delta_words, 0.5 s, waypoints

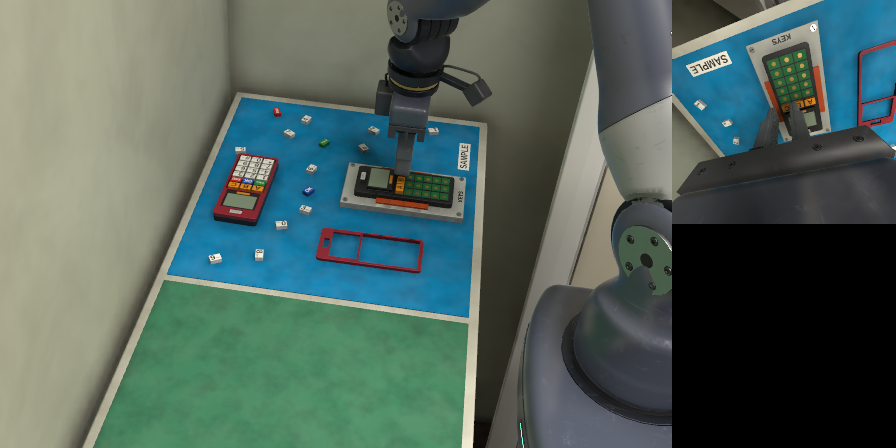R 125 729 959, -1 100 1, -15 1 -99, 19. Base. Camera 772, 3 66 75, 100 -5 0

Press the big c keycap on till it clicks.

R right 2 down 15 away 8 B500500500
